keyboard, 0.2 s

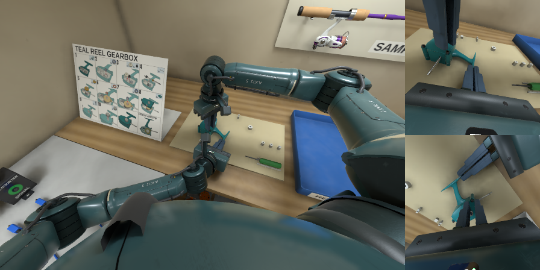R 28 404 404, -1 100 0, -79 0 -62, 12. L 70 450 355, 43 34 84, 89 0 -46, 2. Base. Head -20 49. Camera 478, 0 75 66, 100 0 0

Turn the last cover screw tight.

R> f5 q4
